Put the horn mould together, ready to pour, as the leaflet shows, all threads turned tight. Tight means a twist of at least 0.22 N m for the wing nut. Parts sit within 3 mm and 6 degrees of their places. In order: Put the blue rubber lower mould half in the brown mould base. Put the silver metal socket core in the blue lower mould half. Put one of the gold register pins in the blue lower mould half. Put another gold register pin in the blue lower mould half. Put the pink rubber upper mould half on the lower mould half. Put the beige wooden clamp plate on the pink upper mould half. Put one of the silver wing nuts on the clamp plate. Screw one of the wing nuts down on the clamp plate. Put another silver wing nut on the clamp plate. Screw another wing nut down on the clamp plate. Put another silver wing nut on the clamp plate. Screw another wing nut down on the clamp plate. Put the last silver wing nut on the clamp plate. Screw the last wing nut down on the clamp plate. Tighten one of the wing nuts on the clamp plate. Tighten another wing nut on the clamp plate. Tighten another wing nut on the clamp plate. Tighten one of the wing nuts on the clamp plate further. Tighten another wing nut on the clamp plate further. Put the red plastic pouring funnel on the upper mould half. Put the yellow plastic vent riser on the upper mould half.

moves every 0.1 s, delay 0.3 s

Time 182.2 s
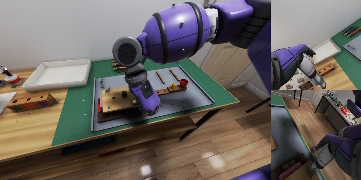C548 R508582300486598515568521429031t519514625i515577626m506543574r490540566e565512310 L391524300500600500524500403096t515512623i521394624m504394625r487393622e377517217 E486548

R487501508t493499500
R491501513t494496500
R496500516t496494500
R502500516t498492500e502497499
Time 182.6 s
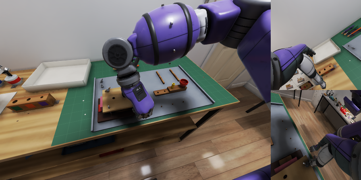C548 R503582298486598515568521429023t519522624i515577626m506543574r490540566e559513311 L391524300500600500524500403096t515512623i521394624m504394625r487393622e377517217 E486548

R508500514t501492500
R512500510t503493500
R515500505t505495501
R516501499t506498501
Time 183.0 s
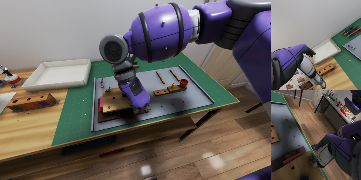C548 R501582304486598515568521429024t510521624i515577626m506543574r490540566e558513311 L391524300500600500524500403096t515512623i521394624m504394625r487393622e377517217 E486548

R514500493t507501501
R510500488t506505500
R504500486t505507500
R499500485t502508500
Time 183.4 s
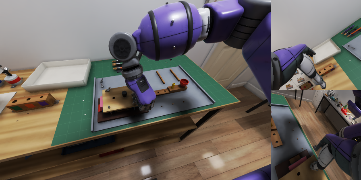C548 R505582306485598515568521430034t511512624i515577626m506543574r490540566e563513310 L391523300500600500524500403096t515512623i521394624m504394625r487393622e377517217 E486548

R493500487t500509500
R488500490t498508499e487496502
R486500495t496506499
R484500500t495503499
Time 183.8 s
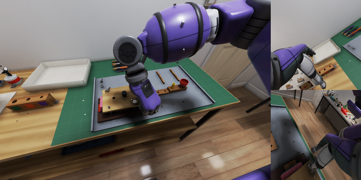C548 R508582300486598515568521429033t519512625i515577626m506543574r490540566e565513310 L391524300500600500524500403096t515512623i521394624m504394625r487393622e377517217 E486548

R485501505t493500500
R488501511t493498500
R494500515t494495501
R499500516t496493501
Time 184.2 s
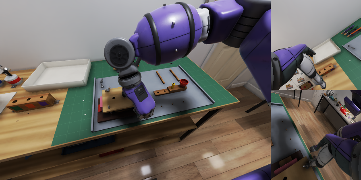C548 R503582298486598515568521429023t520522624i515577626m506543574r490540566e559512311 L391524300500600500524500403096t515512623i521394624m504394625r487393622e377517217 E486548

R505500515t499492501
R510501513t502492501
R514501507t504494500e512498498
R516500502t506496500e514497497
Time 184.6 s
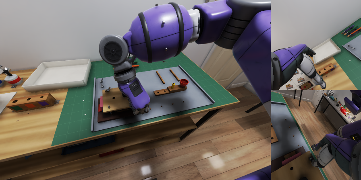C548 R500582302486598515568521429022t512523624i515577626m506543574r490540566e557513312 L391524300500600500524500403096t515512623i521394624m504394625r487393622e377517218 E486548

R515500496t507499500e513498497
R512501490t506503500e513499497
R507499487t505505500
R502500484t503507500
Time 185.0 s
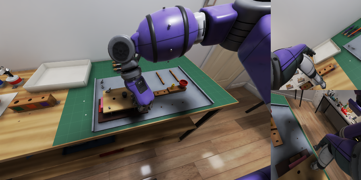C548 R505584306485598515568521430033t511512624i515577626m506543574r490540566e562514311 L391525300500600500524500403096t515512623i521394624m504394625r487393622e377518217 E486548

R496499486t501508500
R491500488t498508500
R487500492t497507500
R484500497t495505500
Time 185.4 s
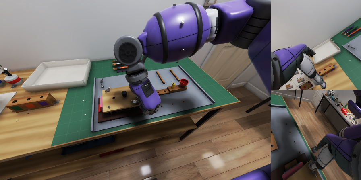C548 R508582301486598515568521429033t519512624i515577626m506543574r490540566e565512310 L391524300500600500524500403096t515512623i521394624m504394625r487393622e377517217 E486548

R484500503t494502500
R486500508t493499500
R491500513t494496500e491499501
R496500516t495494500e497497500
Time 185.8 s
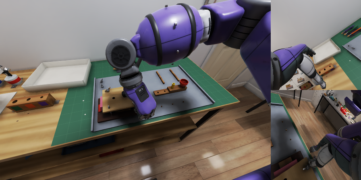C548 R505582298486598515568521429025t520520624i515577626m506543574r490540566e560513311 L391524300500600500524500403096t515512623i521394624m504394625r487393622e377517217 E486548

R502500516t498492500
R508501514t501491500
R512501510t503492501
R515500505t505495501
